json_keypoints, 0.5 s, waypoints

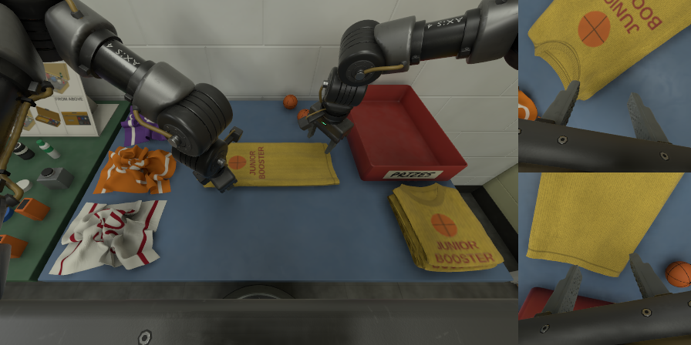R 570 -184 895, 18 0 -98, 77 63 14, 63. L 450 102 886, 38 0 -92, -72 -62 -30, 63. Base. Head 0 54. Camera 123 0 1359, 58 0 -81, 0 -100 0
{"right": {"points": [548.5, -183.6, 1013.0, 538.4, -209.7, 889.1, 602.0, -157.6, 900.8]}, "left": {"points": [404.3, 101.9, 996.8, 419.9, 75.8, 873.5, 480.0, 127.7, 898.1]}, "base": [0.0, 0.0, 0.000], "head": [-0.001, 0.949]}

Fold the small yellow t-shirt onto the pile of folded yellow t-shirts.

{"right": {"points": [613.9, -100.7, 1005.9, 602.4, -141.2, 885.6, 629.7, -59.7, 886.3]}, "left": {"points": [422.8, 28.0, 992.6, 446.3, -13.0, 874.2, 472.7, 68.5, 882.5]}, "base": [0.0, 0.0, 0.001]}
